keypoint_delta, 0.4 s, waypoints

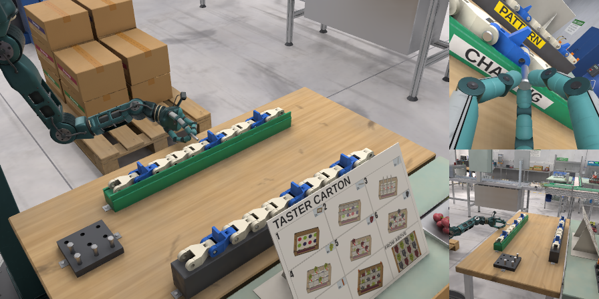R -147 859 1263, 60 0 -80, -79 -17 -59, 10, tips 0 -12 152, 12 7 152, -12 7 152. Base. Camera 921, -2 59 81, 100 4 0

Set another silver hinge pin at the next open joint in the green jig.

R502503500494496494510500506t500509496i489492494m510494495 B500500500
